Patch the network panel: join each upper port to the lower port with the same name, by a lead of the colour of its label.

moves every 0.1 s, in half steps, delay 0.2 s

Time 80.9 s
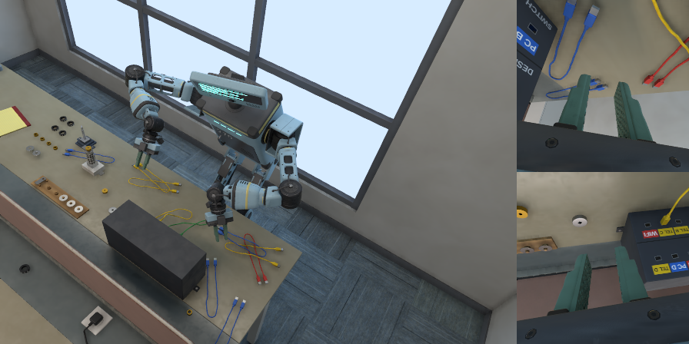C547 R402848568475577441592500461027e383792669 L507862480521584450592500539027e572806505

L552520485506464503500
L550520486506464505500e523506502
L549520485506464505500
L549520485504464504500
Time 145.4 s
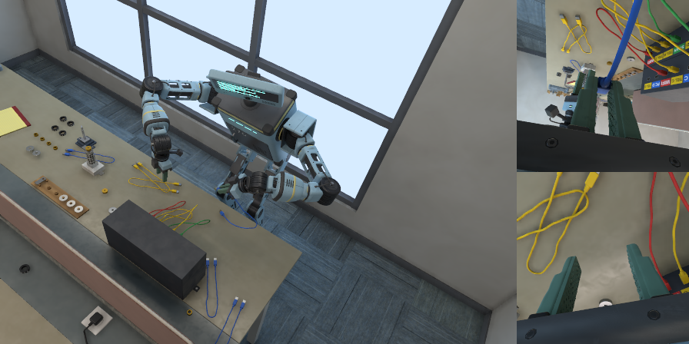C547 R430855561500600500555500416050e410785632 L498824527428564528464499407013e612807517

R538504475513526474500e515518465 L497396497503492506500e489456498
R540506477510526474500e513518471 L499396499502492504500e486456498
R540504477507524474500 L496394502500492506500e479458497
R540506477509524473500 L490396502500492506500e472456499
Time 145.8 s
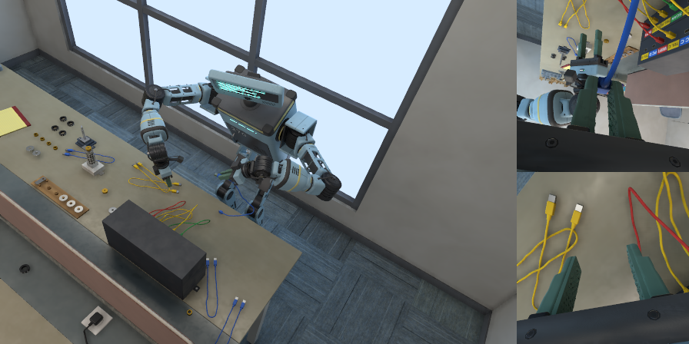C547 R439856555520598508538500407050e413789624 L498801526424561524469500405013e609797517

R541504475506526473500 L482398505502492504500e466452499
R544508478506524473500 L474402511502492504500e459448501
R543506479504524471500 L460404518500492506500e451442504
R544510484504526471500 L449414521500490506500
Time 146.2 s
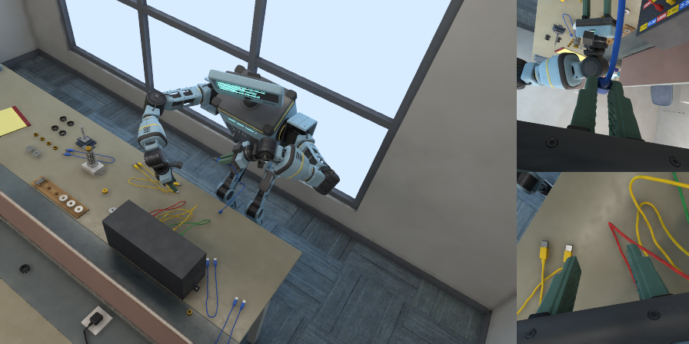C547 R448857550541591508519500402050e415795621 L495778527421558520475500403013e602787516

R542510487500524473500 L433430529500490506500
R538508491499522475500 L422444535500492506500
R532506494500520476500 L413462540500492506500
R525506496499518480500 L409478541500492506500e429462519
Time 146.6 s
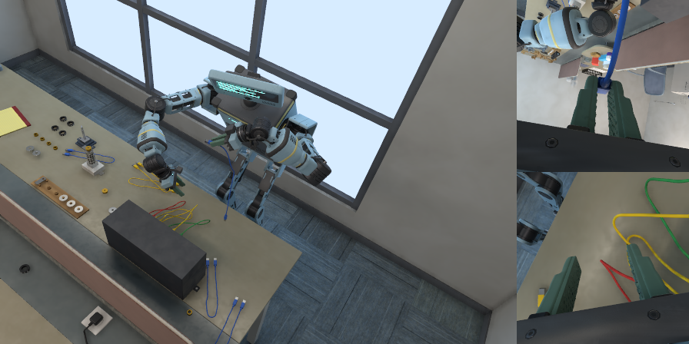C547 R458859546560580501502500400050e414803622 L482761533418555515482500402013e587775518

R513504498499510489500 L413490540500492506500e436468520
R504500498 L421494537500492506500e442476520
L435498530500492506500
L450500522502494504500
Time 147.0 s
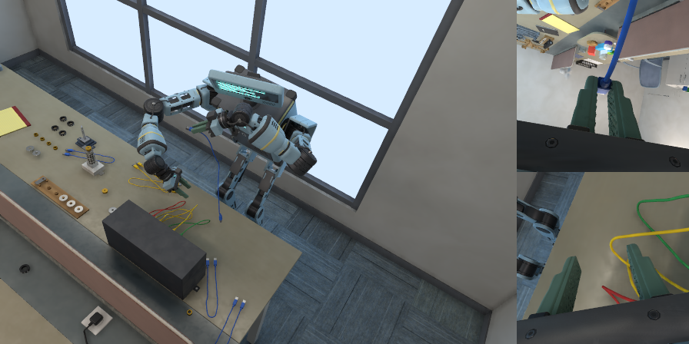C547 R462860545569572494491500400050e412806624 L463756542415552510487499401013e572768523

L475500513
hold
L501500499
hold
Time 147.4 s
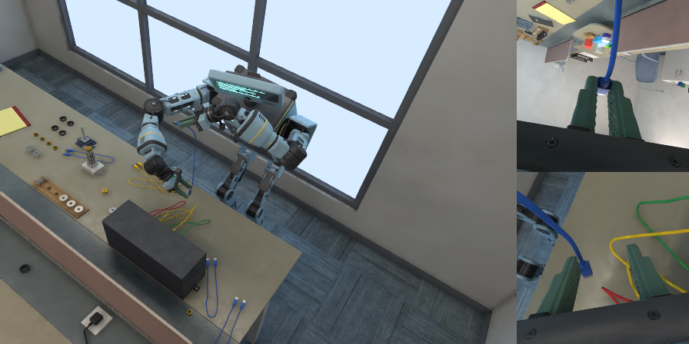C547 R462860545569572494491500400050e412806624 L454756546414550508491500400013e566767525

R499500501
hold
hold
hold
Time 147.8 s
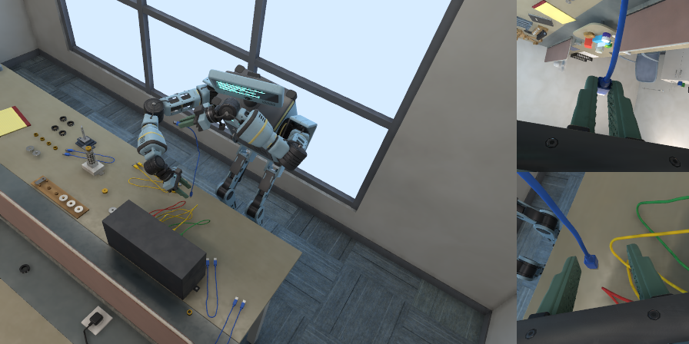C547 R462860545569572494491500400050e412806624 L454756546414550508491500400013e566767525

hold
hold
hold
hold
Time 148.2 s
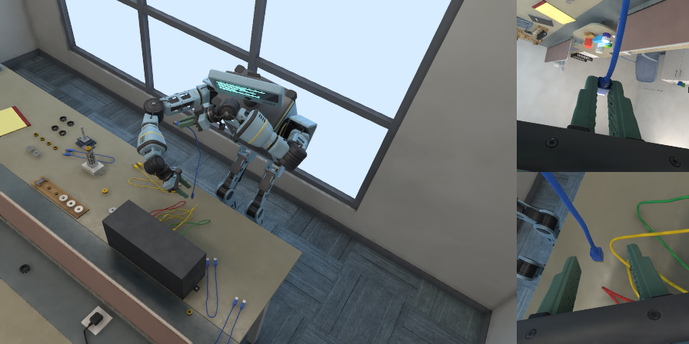C547 R462860545569572494491500400050e412806624 L454756546414550508491500400013e566767525

hold
hold
hold
hold
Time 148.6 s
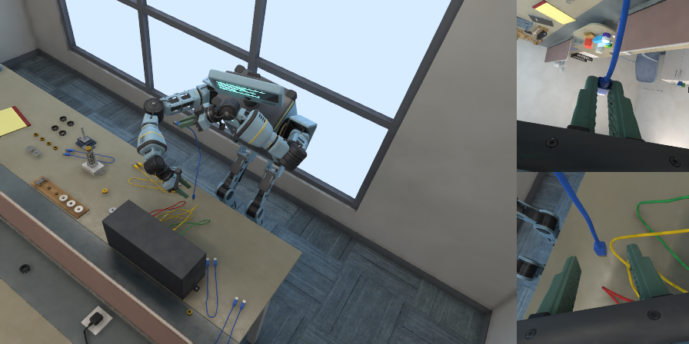C547 R462860545569572494491500400050e412806624 L454756546414550508491500400013e566767525

hold
hold
hold
hold
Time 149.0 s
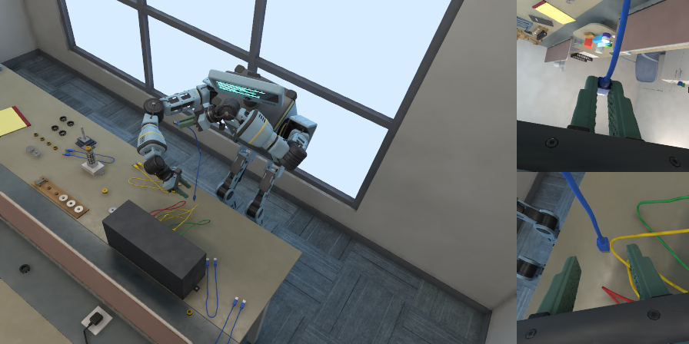C547 R462860545569572494491500400050e412806624 L454756546414550508491500400013e566767525

hold
hold
hold
hold
